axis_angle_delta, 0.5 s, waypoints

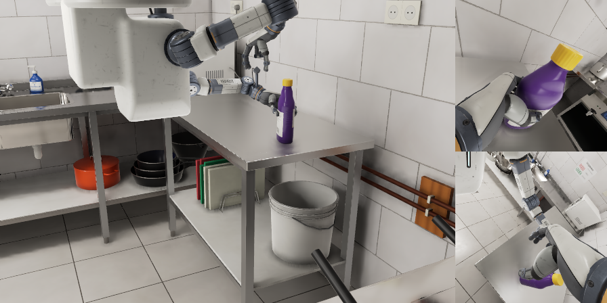R 384 21 903, 0 -1 -100, -35 94 -1, 70, tips 15 5 124, 24 89 125, 6 89 125, -10 40 66, -21 39 59. L 561 102 696, -13 -85 -51, -99 15 0, 53, tips 16 -15 125, 21 -83 125, 4 -84 125, -13 -86 122, -28 -87 110. Camera -364 -1350 1130, 40 86 -33, 91 -42 -1

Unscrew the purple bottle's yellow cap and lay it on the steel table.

right position: 0.0 0.0 -0.1; gripper: 7.0; thumb: 0.0 0.0 0.0; index: 0.0 0.0 0.0; middle: 0.0 0.0 0.0; ring: 0.0 0.0 0.0; little: 0.0 0.0 0.1
left position: 0.0 0.0 0.0; rotation: -0.06 0.50 0.86 0.2; gripper: 3.8; thumb: 0.3 -4.2 -1.4; index: 0.0 2.7 -0.5; middle: 0.0 1.4 -0.3; ring: 0.0 0.5 0.0; little: 0.0 0.2 0.0
